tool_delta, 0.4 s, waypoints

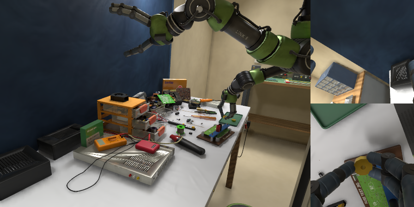R 416 395 1063, -4 100 2, 57 4 -82, 15, tips 0 -17 145, 12 15 146, -12 14 146. L -99 -20 628, -99 9 15, 15 83 53, 126, tips 0 75 145, 12 -74 147, -12 -74 147. Base. Camera 475, 1 30 95, 100 -3 0

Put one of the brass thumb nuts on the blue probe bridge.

R479532505495501456485t500512496i500491497m500490496 L500500500 B500500500
